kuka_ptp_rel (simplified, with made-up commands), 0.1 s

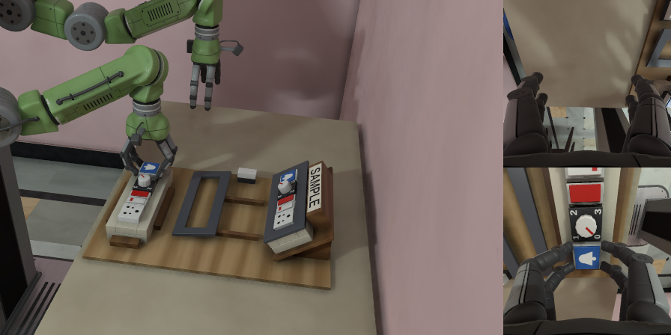R joints -29 -38 80 69 125 142 -26, 372 -35 69, 0 0 -100, -100 1 0, 37, tips 18 -26 146, 18 27 146, -18 27 146, -18 -27 146. L joints 3 -30 95 51 112 157 -161, 454 220 150, 0 0 -100, 0 -100 0, 126, tips 18 74 147, 18 -74 147, -18 -74 147, -18 74 147. Torso joints 678. Base. Camera 677 -1063 805, -6 82 -56, 99 11 6

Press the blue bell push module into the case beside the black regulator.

R: PTP_REL {A1 0.01, A2 0.25, A3 -0.72, A4 0.19, A5 0.42, A6 -0.55, A7 0.41}
R: GRIP(23.5)
R: SET_thumb({thumb_x 0.0, thumb_y -15.0, thumb_z 4.0})
R: SET_index({index_x 0.0, index_y 22.0, index_z 7.0})
R: SET_middle({middle_x 0.0, middle_y 22.0, middle_z 7.0})
R: SET_ring({ring_x 0.0, ring_y -21.0, ring_z 7.0})
